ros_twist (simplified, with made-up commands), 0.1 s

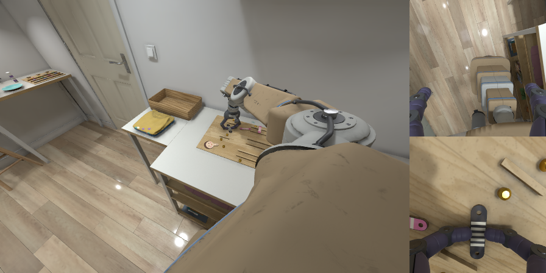R 362 -655 6, 0 0 -100, 68 73 0, 14, tips 0 -16 130, 0 15 130. L 384 142 410, 0 0 -100, 0 -100 0, 126, tips 0 75 146, 0 -74 147. Base. Head -50 45. Camera 73 -65 584, 45 -54 -71, -77 -64 0

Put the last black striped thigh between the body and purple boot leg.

right_twist: {linear: {x: 0.001, y: -0.001, z: 0.006}, angular: {x: 0.00, y: 0.00, z: 0.00}}
right_gripper: {position: 0.000}
right_thumb: {thumb_x: 0.000, thumb_y: 0.010, thumb_z: -0.001}
right_index: {index_x: 0.000, index_y: -0.021, index_z: -0.012}
left_twist: {linear: {x: 0.000, y: 0.000, z: 0.000}, angular: {x: 0.00, y: 0.00, z: 0.00}}
left_gripper: {position: 0.126}
left_thumb: {thumb_x: 0.000, thumb_y: 0.000, thumb_z: 0.000}
left_index: {index_x: 0.000, index_y: 0.000, index_z: 0.000}
cmd_vel: {linear: {x: 0.000, y: 0.000}, angular: {z: 0.00}}
head: {pan: 0.00, tilt: 0.00}
